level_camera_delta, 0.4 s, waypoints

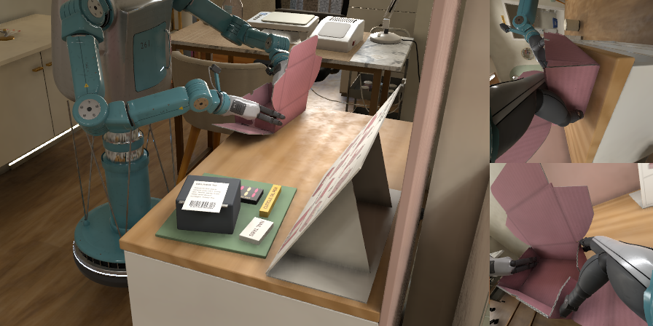R 38 607 1482, 31 44 84, 89 19 -42, 96, tips -5 -11 120, 24 135 106, 4 130 120. L 169 641 1638, 60 70 -38, 48 6 87, 7, tips 18 -33 124, 21 -54 125, 4 -55 125. Base. Camera 1486, 0 47 88, 100 -1 0

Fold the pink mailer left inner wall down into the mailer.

R497492485500500500500t497503500i500496503m500498501 L500500500500500500493t500494499i500501500m500502499 B500500500
